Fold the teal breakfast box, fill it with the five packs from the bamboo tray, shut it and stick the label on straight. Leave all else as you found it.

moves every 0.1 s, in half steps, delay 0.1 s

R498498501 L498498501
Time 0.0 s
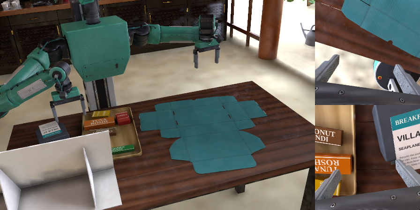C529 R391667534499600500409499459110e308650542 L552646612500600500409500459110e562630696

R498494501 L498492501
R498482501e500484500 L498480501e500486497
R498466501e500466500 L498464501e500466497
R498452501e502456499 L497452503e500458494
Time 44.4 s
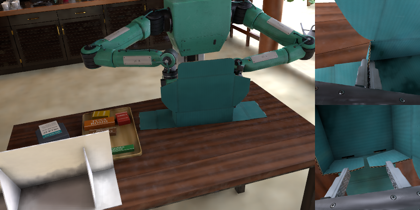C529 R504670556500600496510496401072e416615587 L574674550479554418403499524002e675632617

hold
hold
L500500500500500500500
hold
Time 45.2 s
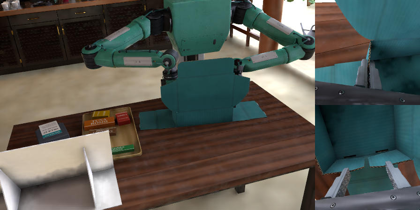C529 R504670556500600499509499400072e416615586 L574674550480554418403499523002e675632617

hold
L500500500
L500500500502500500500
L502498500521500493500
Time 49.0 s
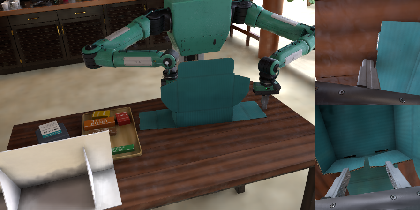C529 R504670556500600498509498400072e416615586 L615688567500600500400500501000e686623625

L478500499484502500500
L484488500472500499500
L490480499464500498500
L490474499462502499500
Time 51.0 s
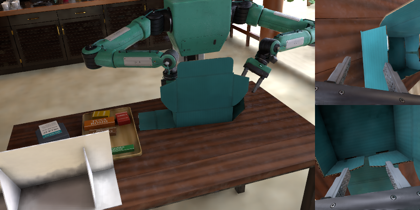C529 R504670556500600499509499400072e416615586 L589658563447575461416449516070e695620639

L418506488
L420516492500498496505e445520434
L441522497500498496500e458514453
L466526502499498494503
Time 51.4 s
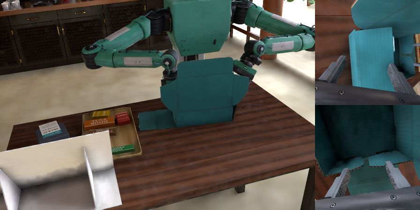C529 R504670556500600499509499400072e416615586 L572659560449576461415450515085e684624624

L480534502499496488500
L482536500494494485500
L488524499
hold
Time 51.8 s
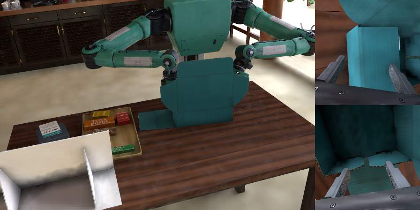C529 R504670556500600499509499400072e416615586 L567666561456579457411457513088e678628618

L502502500500500498500
hold
hold
L500500500
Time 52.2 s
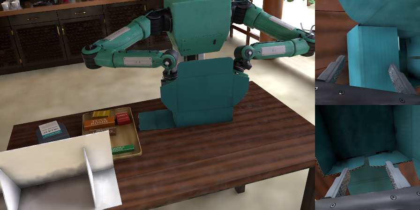C529 R504670556500600499509499400072e416615586 L567666561457579457410458513088e677628618

L494508503499494488485
L483520508498484470500
L479530511497478460487
L485534508495476458500
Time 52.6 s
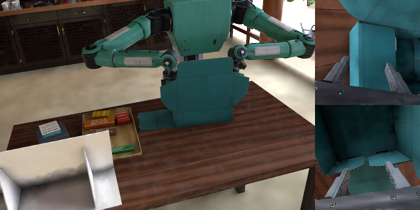C529 R504670556500600499509499400072e416615586 L565669562471584454405470506064e672629613

L495538507496480464490
L501540506499484472500e447504466
L509544505501488478484
L515546504502492484500
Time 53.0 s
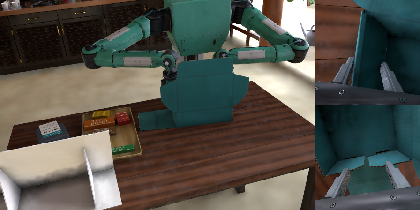C529 R504670556500600499509499400072e416615586 L564677563498586449400494493044e658630603

L511538505501496492495
L508522503501498496500
L510506503500500498487
L514502502
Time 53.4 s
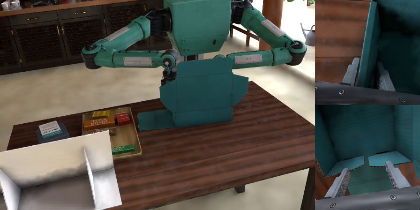C529 R504670556501600499509499400072e416615586 L566683563505586450401500490029e655632602

L516504502502500498490
L518504502501500496490
L516504502501500496490
L514506502501500496492
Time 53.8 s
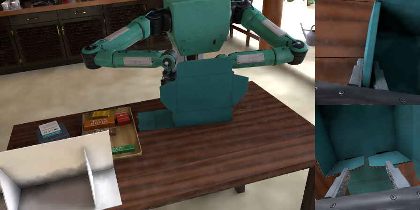C529 R504670556501600499509499400072e416615586 L568682564504586450401498490015e657632603

L510506501500500496493
L508506501499500494494
L504506501500500498495
L504506501500500500500
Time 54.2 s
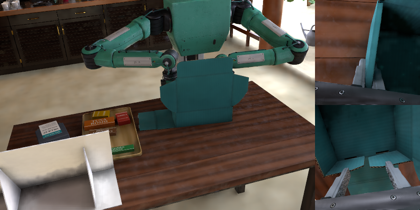C529 R504670556500600499509499400072e416615586 L569682564506587450401500489009e658632603

hold
L504508501500500500509
L504512501
L504514501
L504518500500500500509
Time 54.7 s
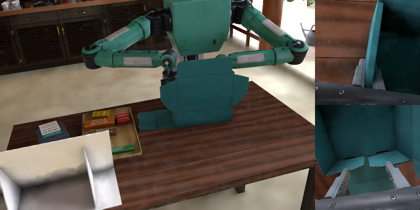C529 R504670556500600499509499400072e416615586 L569683564505587450401500489010e658632604

L504520500
L504520500
hold
L504520498
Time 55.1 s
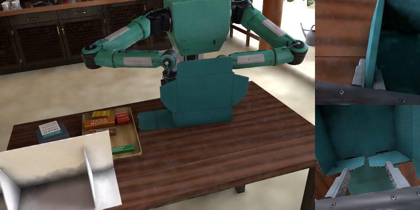C529 R504670556500600499509499400071e416615586 L569684564505588452401500489010e658633604

hold
hold
hold
R502486504502498500500 L506510497494502499490e504498501
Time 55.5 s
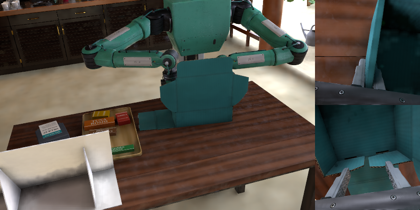C529 R504670556500600499509499400071e416615586 L569684564505588453401500489010e657633604

R503462506502502500492 L506502497e504494500
R499462506498522498500 L504500498
R497480506495544495492 L506498499
R493494505493556491500 L510500501
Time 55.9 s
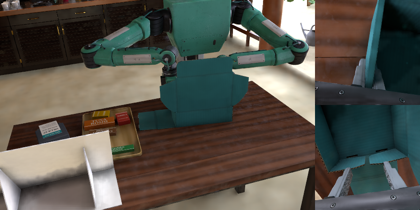C529 R504665556501600499503499400063e416614586 L569684564505588452401500490009e658632603

R492498503493560491491 L514500502
R492500503493558493500 L518500502
R492498503493558493491 L520500502
R490498503495558493500 L520500502
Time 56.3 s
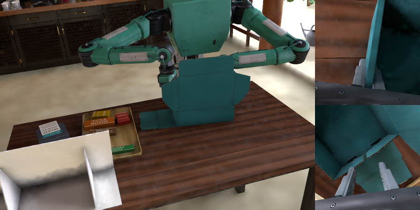C529 R502664556505600492461495408046e412614590 L571684564505587451401500490009e660632605

R492500501495558491492 L518502502
R492500501493558491500 L512504502
R490500501493558493491e489496511 L506506501
R490500501493558493500
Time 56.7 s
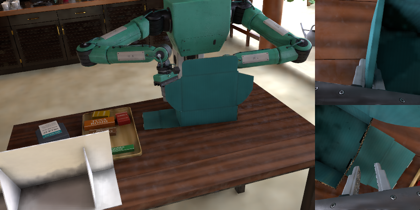C529 R499664556506599485425495434029e409614594 L574684564505587451401500490009e663631607

R490500501495558493492
R486502502495556493500
R476506501497548494497
R443522497508528497500
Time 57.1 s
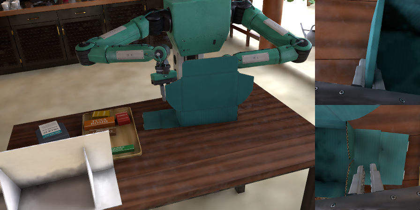C529 R497665556504598478404497471012e407614597 L574684564505588452401500490009e663631607

R410540493518506502500
R394552489523496503500
R396554487523494503492
R410546489518496502500
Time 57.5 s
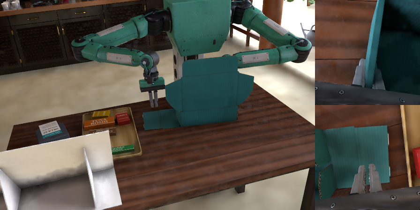C529 R479673555501599488402499482008e399611608 L574684564505587452401500489009e663631607

R428536491514496502500
R459520495508498503500
hold
hold
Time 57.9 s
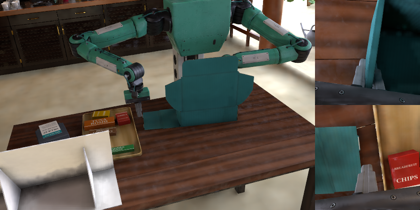C529 R464681552500600500402500479000e396609613 L574684564505587452401500489009e663631607

hold
R502496502500500500500
hold
R500510500
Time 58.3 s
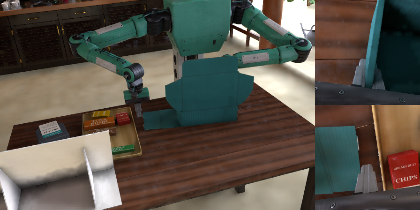C529 R464681553500600500402500479000e396609613 L574684564505588452401500489009e663631607

R500530498
R504540498
R506536501
R512524502
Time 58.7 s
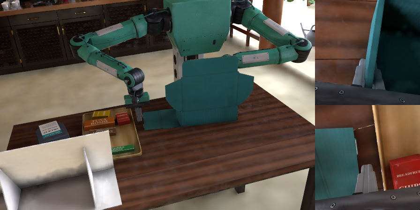C529 R464687552500600500402500479000e397611612 L574684564505588452401500489009e663631607

R521510503e508506485
R525502505492500499500
R519490504477500495500
R510480503467500494500
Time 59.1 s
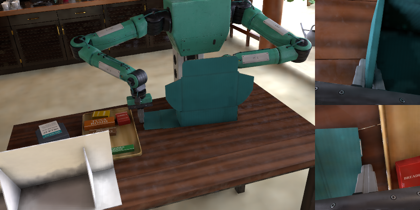C529 R466688552499600496402498480000e398611611 L575684564505588452401500490009e663631607

R508474503463500495500 L500504500494500501500
R510474503461500493500
R510476503461498493500
R511478505472508487500
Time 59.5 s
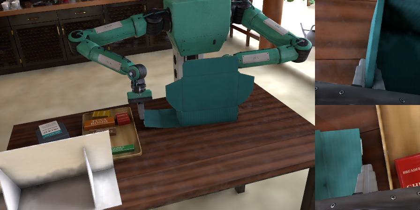C529 R467684552502595469402496480000e393607619 L575684564505588452401500490009e663631607

R511482509489524473500
R513482508502520464500
R513480506507498459500
R517472504505480457500
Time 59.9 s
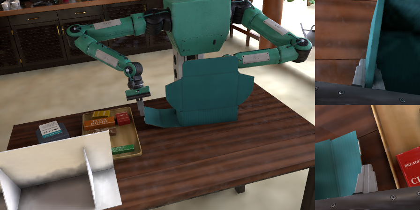C529 R468681553516591461401514491000e390601626 L575684564505588452400500490009e663631607

R521460503503474455500
R531448502499474460500
R545438503498476464500
R553436504499480472520
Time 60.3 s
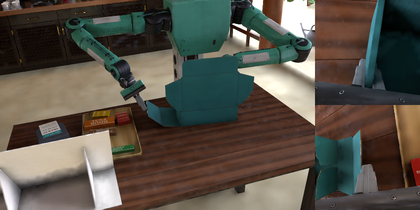C529 R473672553549581469413542475000e388595634 L575684564505588452400500490009e663631607

R555442503500488484500
R561450505499496494535
R567458504
R573470505500500500529
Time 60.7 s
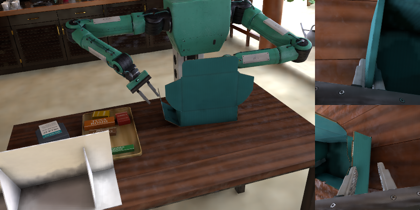C529 R485660553559576472420551469045e389595633 L575684564505588452400500490009e663631607

R577484503
R579498504500500500514
R584510508500500502500e528544430
R572518509499500504505
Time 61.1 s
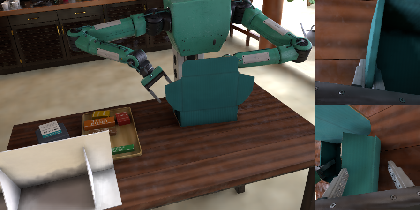C529 R501658554559576472420551469080e392603622 L575684564505588452400500490009e663631607

R547522508499502506500
R525528509497504508503
R519534508493504511500
R515530504493504511500
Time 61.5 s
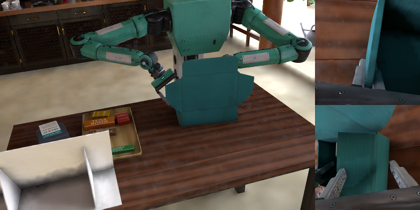C529 R511663555555578469417547470088e397610611 L575684564505588452400500490009e663631607

R508516503
hold
R500500502498500502500
hold
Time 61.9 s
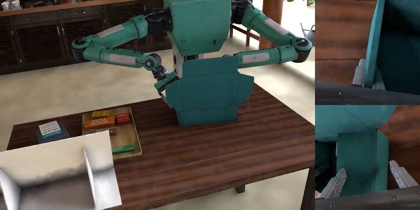C529 R512666555551579467415543470088e399613609 L575684564505588452400500490009e663631607

hold
hold
R509514511495510521485
R516528516491520537475
R518534514487524542500
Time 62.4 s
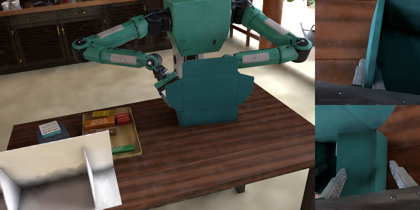C529 R513668556546581464412537472076e401615606 L575684564505588452400500490009e663631607

R509536509487522538490
R501538508490516530500
R495542505495512523484e542532469
R488546503498510518500e532524480
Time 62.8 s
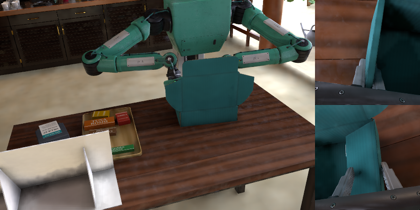C529 R515675558517586451402511485054e414627593 L575684564505588453401500490009e663631607

R493546505502508514494
R494534501
R494518501502500502487
R490504499
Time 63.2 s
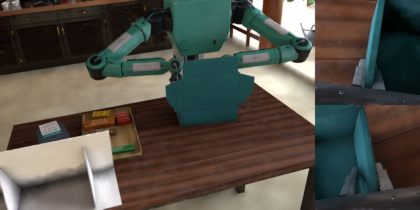C529 R513683558505586450400500491034e418631591 L575684565505588453401500490009e663631607

R488504499500500502490
R486504500500500504490
R486506500500500504490
R488506499501500506490
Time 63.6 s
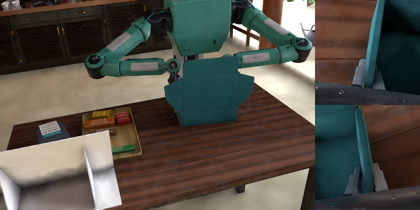C529 R511683558507586450400502491021e415630593 L575684565505588453401500490009e663631607

R490508499501500506491
R492506499503500506492
R494506501502500504493
R498506500500500502495
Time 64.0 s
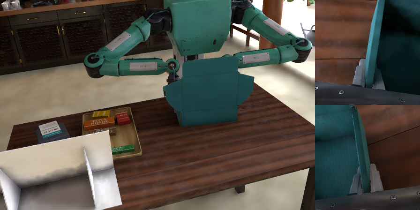C529 R510683558506586450400501491010e415629593 L575684565505588453401500490009e663631607

R500506500502498500495
hold
hold
R500510500502500498509
R500514500
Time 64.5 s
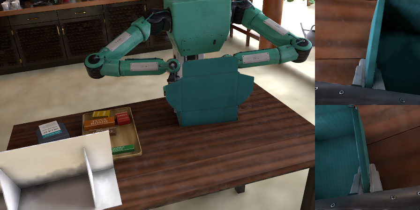C529 R509683558504586450400499491009e416630593 L575684565505588453401500490009e663631607

R500516500
R500516500500500498509
R500518500
R500518500
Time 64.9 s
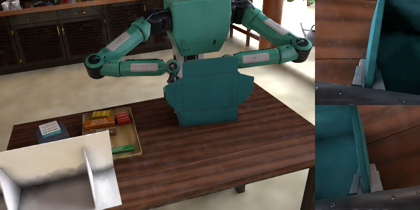C529 R509684558504587451400499491010e416630593 L575684565505588453401500490009e663631607

hold
R500516498
hold
hold
R500504498496498499522 L501498496494500499523
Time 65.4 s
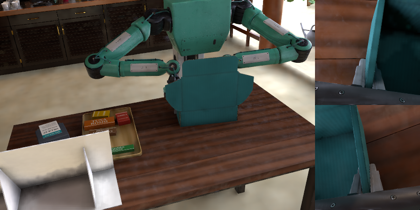C529 R509685558504587452400500491010e416630593 L575684565505588453401500490009e663631607

R500492498 L501494496
R500490498 L501494496
R500486500 L500488498
R500444502e497474492 L500448500e505470491
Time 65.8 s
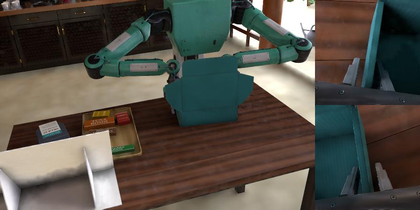C529 R509684558505587451400500491032e415630593 L575683564505587451401501490032e663631606

R498400502498502500500e496456484 L504406501e508448483
R484388502502508500500e493450489 L518390500e519440492
R468406498504520498508e484456500 L538404497502500500500e535446508
R441438493507538495500 L572436493506500501500e561454535
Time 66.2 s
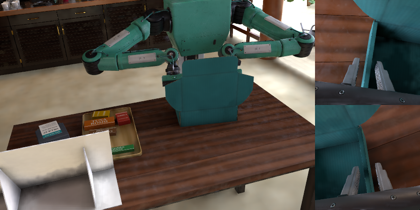C529 R508667558504587451400501493032e414622591 L576667564505587450401500490032e665622604

R418468492511552493507 L601470489508500501503
R410480489511558493500 L615486488508498501500
R411482485511558493506 L617486487508498501500
R418482476513558492500 L617488487508498501500
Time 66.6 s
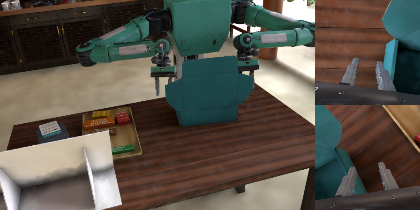C529 R492657556492590457404505528045e406615598 L595658561505589455401500490035e680614616

R427480465513560492505 L617488487508498501500e562474579
R440478451511560493500 L617488487508498501500e552472574
R448476442511558493506 L617488485508498501500e543478569
R453474433511558493500 L617488485508498499500e536482564
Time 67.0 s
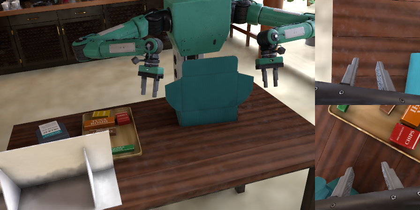C529 R476653548482594472426506567056e402611602 L621655559504592461401500488035e694609633

R459472429511558493505 L607488489508498499500
R463472426511558493500 L568492494
R465474432511554493500e529498460
R479484458505534495500 L500498502
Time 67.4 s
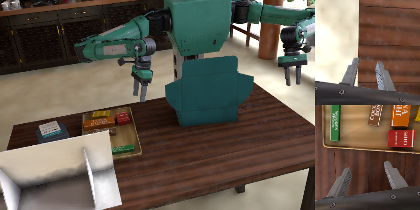C529 R467648533479597489462502592067e407611596 L642653556504594466401500487035e700606645

hold
R500498502
hold
R500498502
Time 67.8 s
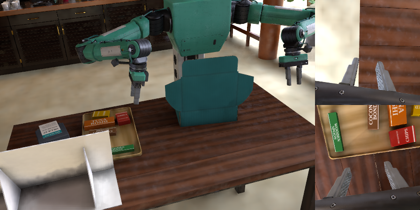C529 R464646527480598495476500597067e409611593 L642653556505594466401500487035e700606645

hold
R498498500
hold
hold
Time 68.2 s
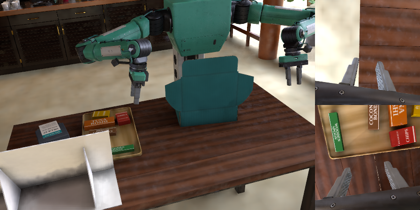C529 R464646527480598495476500597067e409611593 L642653556505594466401500487035e700606645

hold
B497497499
B489489498
R499498504500500500500 B479478497
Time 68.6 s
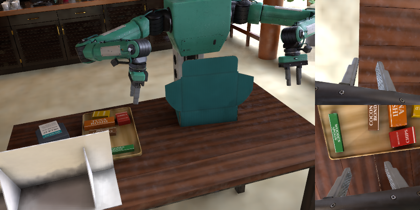C529 R463646528480598495476500597067e408611593 L641654556504594466401500488035e700606645

B469469495
B463463494
R494500503 L496496503500500500500 B461460493
B464462494
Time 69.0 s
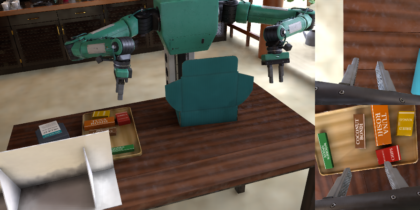C529 R443646540480598495478500597067e393610605 L622653566504594466401500489035e685606652

B470469495
B479478496
B489489498
hold
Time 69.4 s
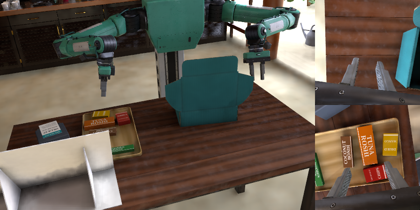C529 R426646550480598495479500598067e376611616 L606653573504594466400500491035e668606660

hold
hold
hold
R495530507 L497496505
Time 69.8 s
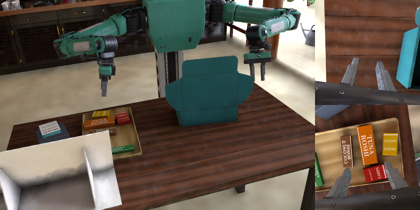C529 R427646549480598495479500598067e375611617 L607654573503594466400500490035e667606660

R499564504
R498580502
R496576503
R497546505
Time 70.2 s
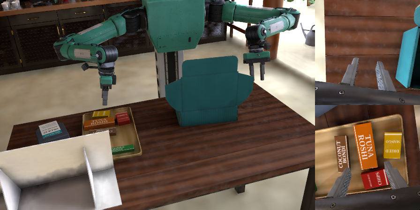C529 R426659550480598496479500598067e374614619 L606654573503594466400500490035e667606661

hold
hold
hold
hold
L500498502
